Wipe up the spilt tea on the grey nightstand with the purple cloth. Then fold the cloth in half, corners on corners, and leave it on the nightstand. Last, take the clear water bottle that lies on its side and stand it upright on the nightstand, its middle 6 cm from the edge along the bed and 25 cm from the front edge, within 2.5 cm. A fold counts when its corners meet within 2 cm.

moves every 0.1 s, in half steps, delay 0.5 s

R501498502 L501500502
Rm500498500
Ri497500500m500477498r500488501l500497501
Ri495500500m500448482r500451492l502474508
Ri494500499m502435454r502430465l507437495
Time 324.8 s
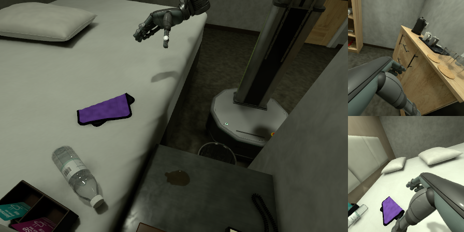C547 R478579425463560429411498545114t518487647i525624648m505625649r485625645l467623622e516556534 L729595334472559424404490528114t518513647i525376648m505376649r485375645l467377622e746590458

Rm503453449r503439437l509428462
Rm502479463r503471444l505454445
Rl502486455
Rm500498492l500501483
Ri499501500m500500494r500500497l501500493
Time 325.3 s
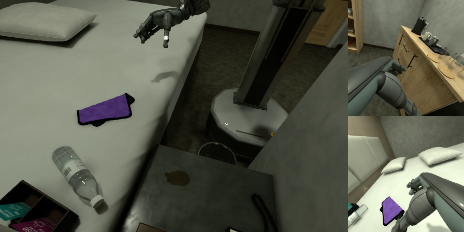C547 R478579425463560429411498545099t518487647i521623648m504586640r485592643l468607628e515556535 L729595335472559424404491528114t518513647i525376648m505376649r485375645l467377622e746590459

R499498498501498502500t500503501i499498500
R496496493503494501500t500507501i499494500
R487496484508488502500t500510501i500491500
R478494474513480501500t500511500i500490499
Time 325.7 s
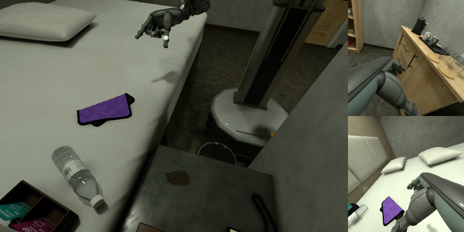C547 R478579425463560429411498545080t518487647i519619649m507552594r488547580l474546575e515556535 L729595335472559424404491528114t518513647i525376648m505376649r485375645l467377622e746590459

R468494463520472501500t500511500i500490500
R460492454523464502500t500511500i500490500
R454492449526460502500t500511500i500490500
R453490447528458503500t500511500i500489500
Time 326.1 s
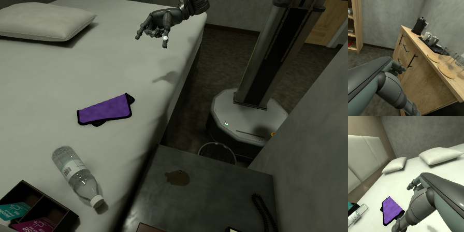C547 R477579425464561429410497544073t518492648i518614650m507552588r488547578l475546571e515555534 L729595335472559424404491528114t518513647i525376648m505376649r485375645l467377622e746590459

R452490445528458503500t500511500i500490500
R454490444528456503500t500510500i500495500
R454490444528456503500t500499500
R454490444530456502500t500508499i501488498m500500498r500501499l500500499 L503498501
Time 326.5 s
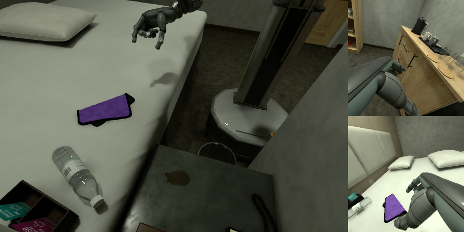C547 R472579418474568431404492528053t518506648i518602649m507552588r488547578l475546571e505546532 L729595335472559424404491528114t518513647i525376648m505376649r485375645l467377622e746590459

R454490444530458502500t499500500i500498500m501500500r500501500l501500500
R454488442528458503500t500504500m500500501
R454488442528458503500r500500501l500500501
R454490442527456504500
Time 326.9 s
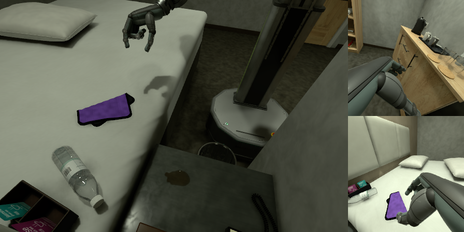C547 R465579410489578438401488504035t518519648i518591649m507552588r488547578l475546571e493531527 L729595335472559424404491528114t518513647i525376648m505376649r485375645l467377622e746590459

R456490445526458502500t500501500
R461490449523462502500
R469492456518470502500
R478492467514476503500
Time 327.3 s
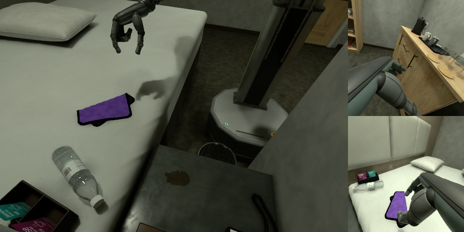C547 R458579401501587451403489479032t518520648i518589649m507552588r488548578l475546571e486522519 L729595334472559424404491528114t518513647i525376648m505376649r485375645l467377622e746590458

R487494480508484502500
hold
hold
R500496500501500502500
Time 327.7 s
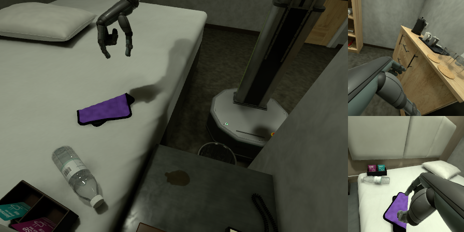C547 R451578393510593465410493456031t518521648i518589649m507552589r488548579l474546571e483522510 L729595334472559424404491528114t518513647i525376648m505376649r485375645l467377622e747590458

hold
hold
R503498501
R503502501 L501504502
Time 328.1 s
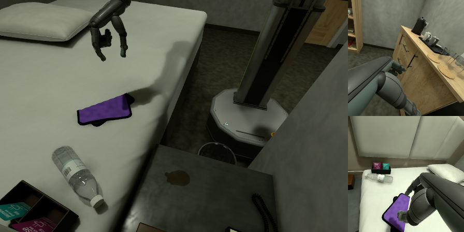C547 R449578390513595471415495448031t518522648i518589649m507552589r488548579l474546571e482524504 L729595334472559424404491528114t518513647i525376648m505376649r485375645l467377622e747590458

R503510501e502514499 L501512502e497512499
R501522502e500526500 L501526502e499526498
R501538502e500540500 L503540501e501542497
R503550501e502554499 L503554501e498552501
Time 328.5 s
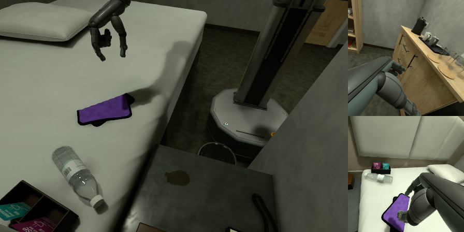C547 R448578389512595471415495448031t518522648i518589649m507552589r488548579l474546571e482524504 L729595334472559424404491528114t518513647i525376648m505376649r485375645l467377622e747590459

R503564501e504568499 L503566501e495556503
R503562501e503566498 L501564502e495558503
R501558502e502562499 L501560502e497558502
R501552502e500558500 L501556502e499558498
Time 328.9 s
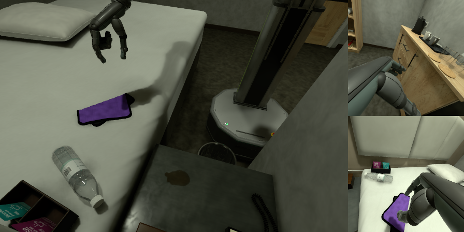C547 R449580389512595471415495448031t518522648i518589649m507552589r488548579l474546571e482526503 L729598335472559424404491528114t518513647i525376648m505376649r485375645l467377622e746592459

R503552501e500558500 L503556501e499558498
R503554501e500558500 L503558501e499558498
R503556501e500560500 L503558501e499558498
R503556501e500560500 L503556501e499558498
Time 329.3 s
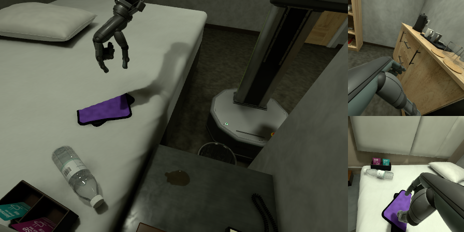C547 R449590389512595471415495448031t518522648i518589649m507552589r488548579l474546571e483536503 L729608334472559424404491528114t518513647i525376648m505376649r485375645l467377622e746600459

R501554502e500558500 L501556502e499558498
R501554502e500558500 L501558502e500558500
R501554502e500558500 L501558502e499558498
R503554501e500558500 L501556502e499558498
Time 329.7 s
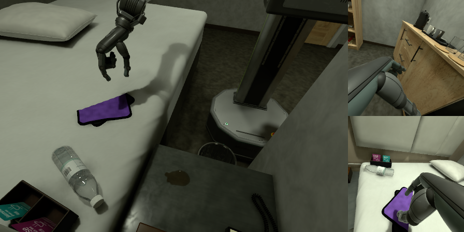C547 R449599389512595471415495448031t518522648i518589649m507552589r488548579l474546571e483545503 L729617334472559424404491528114t518513647i525376648m505376649r485375645l467377622e746609459

R503552501e500558500 L503554501e501558497
R503552501e500556500 L503554501e501558497
R501546502e497552499 L503550501e502558496
R501538502e496542501 L501540502e504552492
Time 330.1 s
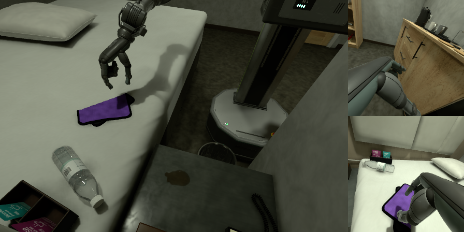C547 R448609389512595471415495448031t518522648i518589649m507552589r488548579l474546571e483554503 L729626335472559424404491528114t518513647i525376648m505376649r485375645l467377622e746618459

R501522502 L501524502
hold
hold
hold
